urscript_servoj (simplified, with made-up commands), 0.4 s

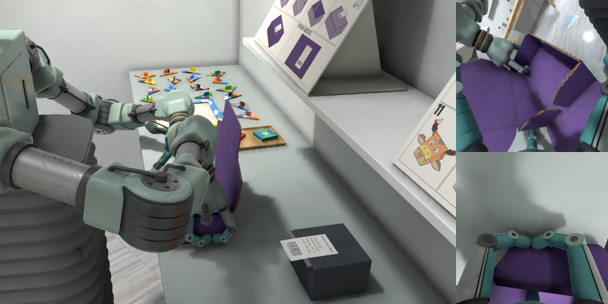R joints 80 31 -92 112 -142 105 81, 469 -117 764, 14 -2 -99, -84 52 -13, 9, tips 0 -12 131, 9 3 129, -14 9 131. L joints 28 40 -30 110 -97 75 165, 430 69 830, 2 -94 -34, -87 16 -47, 142, tips 0 109 127, 94 -55 129, -94 -54 130. Torso joints 255. Base. Camera 381 -949 1386, 13 89 -44, 99 -14 1
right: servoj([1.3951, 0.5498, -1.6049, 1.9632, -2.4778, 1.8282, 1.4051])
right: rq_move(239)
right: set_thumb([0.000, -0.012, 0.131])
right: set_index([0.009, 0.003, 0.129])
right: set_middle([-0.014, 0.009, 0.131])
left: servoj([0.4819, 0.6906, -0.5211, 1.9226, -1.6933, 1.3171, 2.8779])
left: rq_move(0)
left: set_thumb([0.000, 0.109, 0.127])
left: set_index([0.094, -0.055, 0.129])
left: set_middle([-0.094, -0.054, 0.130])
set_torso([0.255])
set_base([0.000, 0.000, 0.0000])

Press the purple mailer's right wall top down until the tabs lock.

right: servoj([1.3931, 0.5493, -1.6068, 1.9611, -2.4790, 1.8272, 1.4050])
right: rq_move(255)
right: set_thumb([0.000, -0.011, 0.131])
right: set_index([0.005, 0.004, 0.128])
right: set_middle([-0.009, 0.008, 0.130])
left: servoj([0.4953, 0.6562, -0.5474, 1.9346, -1.7341, 1.2965, 2.9256])
left: set_thumb([0.000, 0.109, 0.128])
left: set_index([0.095, -0.055, 0.128])
left: set_middle([-0.095, -0.056, 0.128])
set_base([0.000, 0.000, 0.0003])
